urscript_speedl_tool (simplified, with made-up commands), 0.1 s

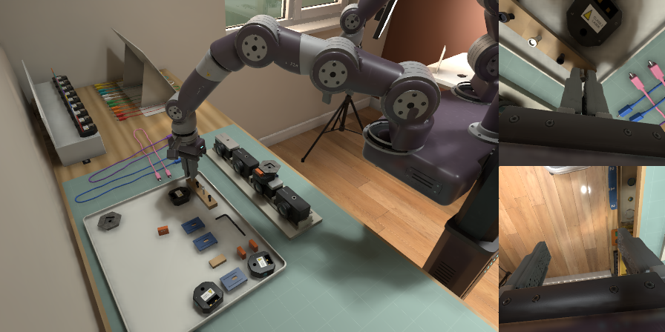R 280 437 916, 0 100 0, -82 0 -57, 94. L -175 606 736, 0 100 1, -91 0 41, 9. Base. Camera 657, 0 62 79, 100 0 0

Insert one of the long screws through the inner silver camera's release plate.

right: speedl(in_tool([0.000, 0.000, 0.000, 0.00, 0.00, 0.00]), a=5)
right: rq_move(0)
left: speedl(in_tool([-0.004, -0.001, -0.057, 0.00, 0.00, 0.00]), a=5)
left: rq_move(254)
set_base([0.000, 0.000, 0.00])
